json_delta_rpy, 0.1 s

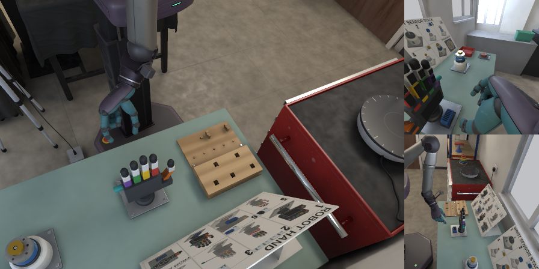R 389 -226 160, 54 -10 -84, -12 -99 4, 34, tips 15 13 124, 15 81 125, 6 44 74, -10 40 66, -21 39 59. Base. Camera 816 -347 839, -39 38 -84, 57 81 11

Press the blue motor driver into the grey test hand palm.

{"done": true}
